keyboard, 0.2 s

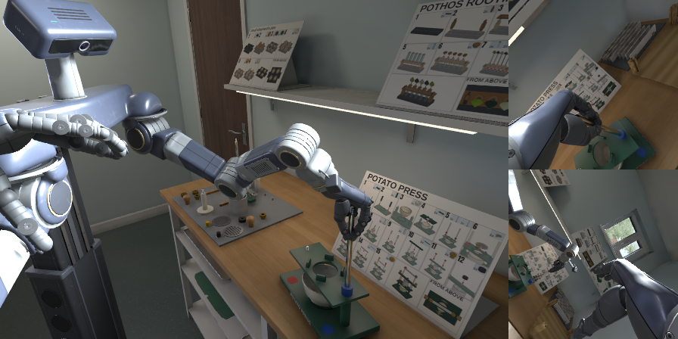R -196 136 307, 70 71 11, 49 -58 65, 96, tips 15 -12 123, 21 106 124, 4 106 125, -13 107 122, -28 104 102. L 185 393 590, -1 100 1, -98 -1 -21, 0, tips 16 -41 124, 23 -50 124, 6 -61 125, -10 -40 63, -21 -39 57. Base. Camera 675, -2 37 93, 100 6 0

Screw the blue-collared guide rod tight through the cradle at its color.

R> r1 w2 L> w2 e25 thumb 0 -2 -1 index 0 1 -1 middle 0 1 0 ring 0 0 -1 little 0 -1 -2
